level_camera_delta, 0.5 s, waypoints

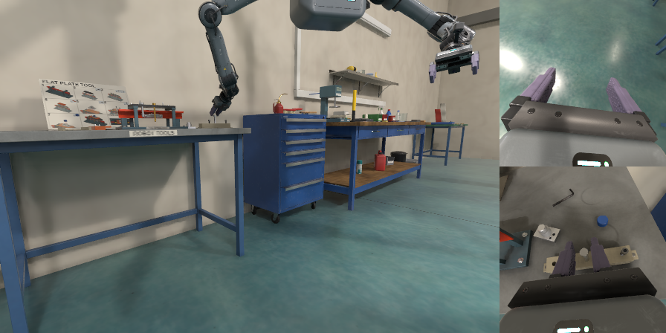R -208 -79 1501, -53 59 61, 75 0 66, 31. L 647 -159 826, -47 62 -63, -73 12 67, 94. Base. Camera 869, 0 16 99, 100 1 0

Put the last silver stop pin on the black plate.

R500500500500500500469 L500500500 B500500500
